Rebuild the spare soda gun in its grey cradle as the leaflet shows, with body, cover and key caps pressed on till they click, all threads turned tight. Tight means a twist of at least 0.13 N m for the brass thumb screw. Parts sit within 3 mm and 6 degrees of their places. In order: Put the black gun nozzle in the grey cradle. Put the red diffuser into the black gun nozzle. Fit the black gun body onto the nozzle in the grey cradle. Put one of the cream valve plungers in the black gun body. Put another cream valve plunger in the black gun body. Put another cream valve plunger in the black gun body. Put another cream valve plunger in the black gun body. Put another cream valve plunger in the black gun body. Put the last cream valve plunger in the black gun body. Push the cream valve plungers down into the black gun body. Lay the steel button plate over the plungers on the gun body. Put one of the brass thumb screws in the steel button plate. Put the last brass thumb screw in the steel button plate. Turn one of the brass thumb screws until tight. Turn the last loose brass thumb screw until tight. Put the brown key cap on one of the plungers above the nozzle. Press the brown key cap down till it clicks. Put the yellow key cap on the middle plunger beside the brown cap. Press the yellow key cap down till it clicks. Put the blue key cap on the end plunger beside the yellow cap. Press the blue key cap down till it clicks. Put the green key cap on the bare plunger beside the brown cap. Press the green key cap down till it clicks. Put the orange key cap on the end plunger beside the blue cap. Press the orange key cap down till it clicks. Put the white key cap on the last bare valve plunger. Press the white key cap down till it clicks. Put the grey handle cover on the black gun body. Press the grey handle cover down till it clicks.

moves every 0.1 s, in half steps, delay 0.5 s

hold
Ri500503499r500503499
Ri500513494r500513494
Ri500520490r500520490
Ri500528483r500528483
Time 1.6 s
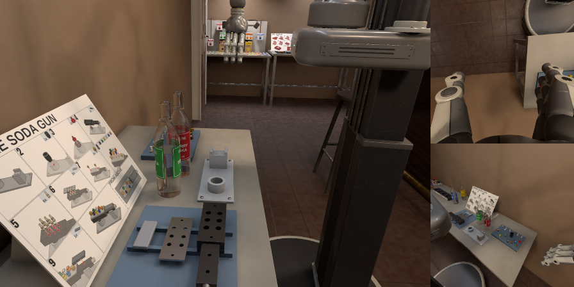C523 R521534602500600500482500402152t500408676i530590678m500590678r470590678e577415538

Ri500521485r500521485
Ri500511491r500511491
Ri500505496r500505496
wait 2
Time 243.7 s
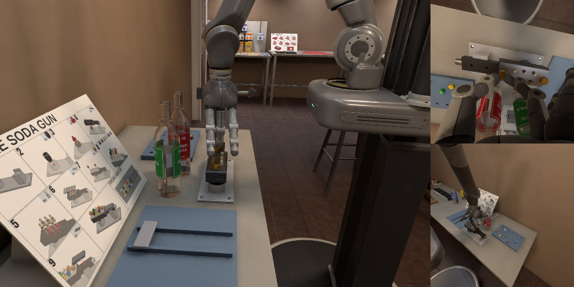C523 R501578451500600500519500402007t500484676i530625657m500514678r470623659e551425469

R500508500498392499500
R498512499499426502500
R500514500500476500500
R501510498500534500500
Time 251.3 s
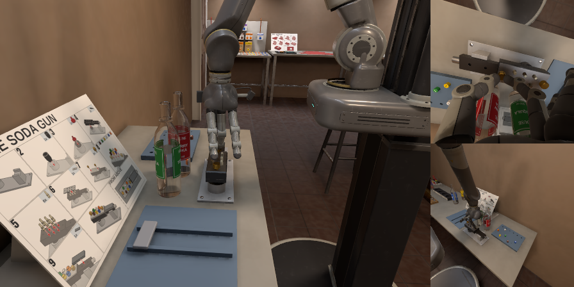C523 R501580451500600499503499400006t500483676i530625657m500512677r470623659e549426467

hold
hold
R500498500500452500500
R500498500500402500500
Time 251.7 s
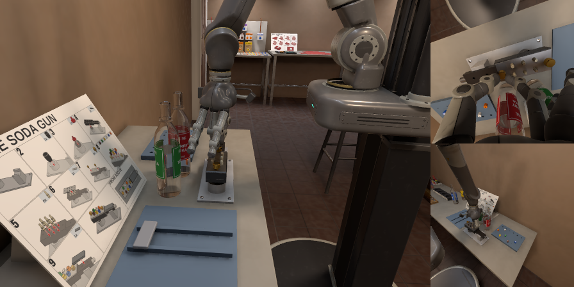C523 R501579451500600500462500407009t500484676i530625657m500516680r470623659e551425463

R500500500500386500500
R500500500500386500500
R500500500500386500500
R500500500500386500500e499504527
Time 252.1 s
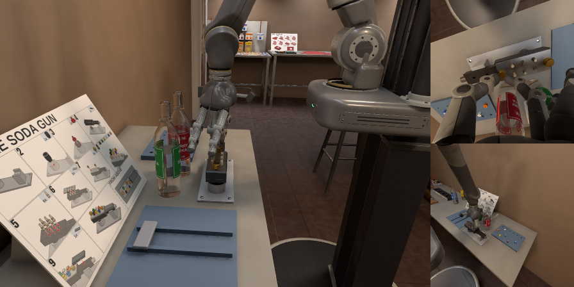C523 R501578451500600500463500407007t500484676i530625657m500514678r470623659e551425463

R500500500500386500500
R500500500500386500500
R500504500498386499500
R500508500498394499500
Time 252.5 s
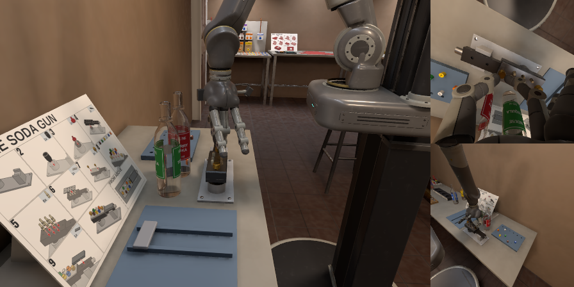C523 R501578451500600500542500409007t500484676i530625657m500514678r470623659e550425469

R500512500499436502500
R500516500499488502500
R500510500500546500500
R498506499500590500500
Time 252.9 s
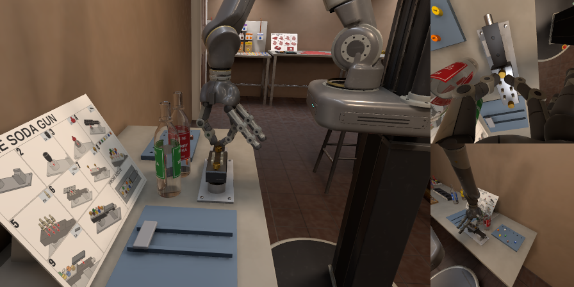C523 R501578451500600500597500476007t500484676i530625657m500514678r470623659e550427476

R498506499500610500500
R500506500500616500500
R500506500500618500500m500501502
R498506499500618500500
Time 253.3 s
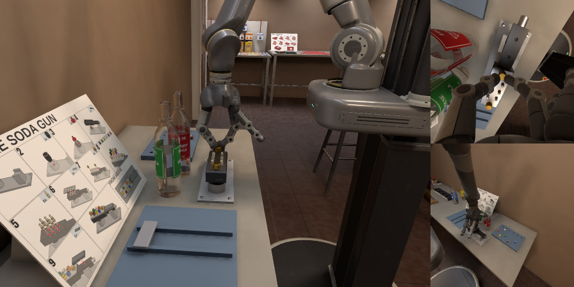C523 R501580451500600500597500525007t500484676i530625657m500514677r470623659e548429481

R500506500500618500500
R500506500500618500500
R500506500501618498500m500502502
R499506502501612498500
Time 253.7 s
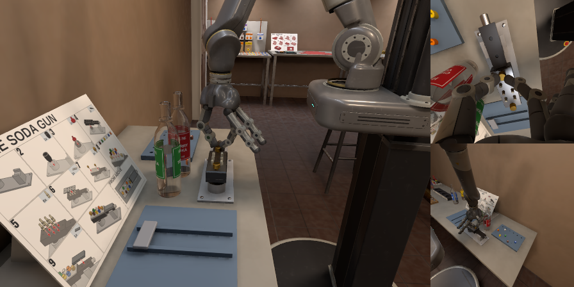C523 R501580451500600500587500451007t500484676i530625657m500514677r470623659e548427474

R499496502500572500500
R500488500500526500500m500503503
R500488500500506500500
R500494500m500499499
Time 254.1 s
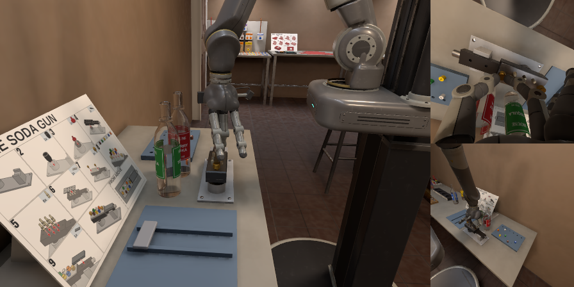C523 R501580451500600500516500401006t500483676i530625657m500513677r470623659e549426467

hold
hold
R500500500500452500500
R500498500500402500500
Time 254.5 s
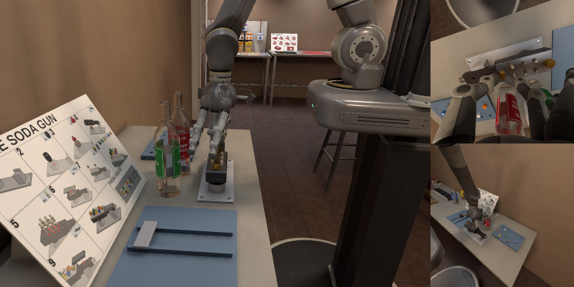C523 R501579451500600500463500407008t500484676i530625657m500515679r470623659e550425463

R499498502500386500500
R500500500500386500500
R500500500500386500500
R500500500500386500500
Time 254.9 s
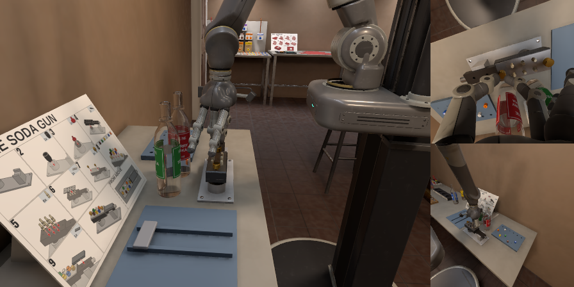C523 R501578451500600500467500405007t500484676i530625657m500514678r470623659e551424463

R500500500500386500500
R500502500500386500500
R500504500498386501500
R500508500498396499500
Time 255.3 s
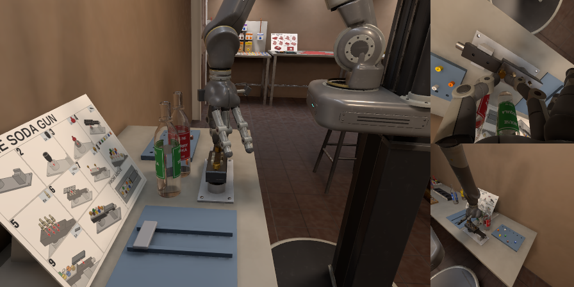C523 R501578451500600500552500415007t500484676i530625657m500514678r470623659e551425469

R499512502500436500500
R498516499500488500500
R501510498500546500500
R501506498500590500500
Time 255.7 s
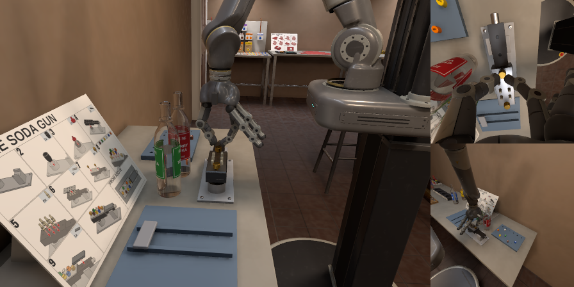C523 R501578451500600500597500476007t500484676i530625657m500514678r470623659e550427476

R498506499500610500500
R498506499500616500500
R500506500500618500500
R498506499502618501500
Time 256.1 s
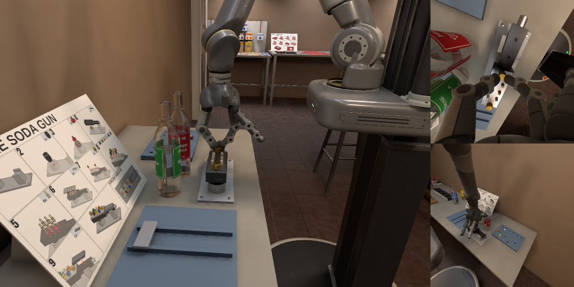C523 R501580452501600500598500520007t500484676i530625657m500514677r470623659e548429482

R498506499502618501500
R500506500500618500500m500501502
R500506500500618500500
R498504499500612500500
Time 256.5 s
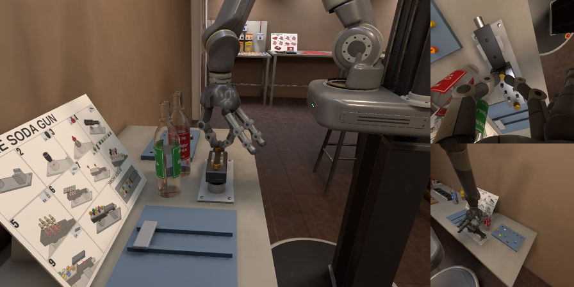C523 R501580451500600499581499441007t500484676i530625657m500514677r470623659e548428475

R500496500500572500500
R500488500500526500500
R500488500m500501501
Rm500500499
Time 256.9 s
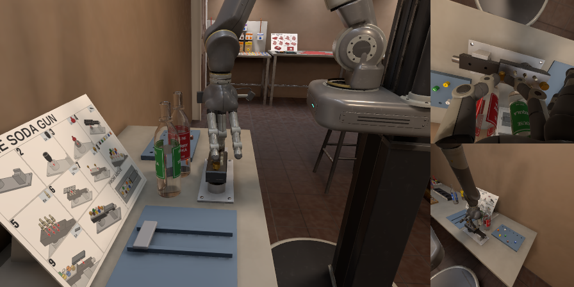C523 R501580451500600500505500400007t500483676i530625657m500513677r470623659e549426467

Rm500499499
hold
R500500500500496500500
R500498500500456500500
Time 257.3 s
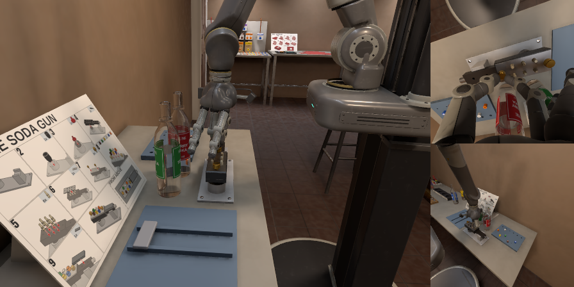C523 R501579451500600500463500407008t500484676i530625657m500515679r470623659e550425463

R499498502500410500500
R499500502500390500500
R500500500500386500500
R500500500500386500500
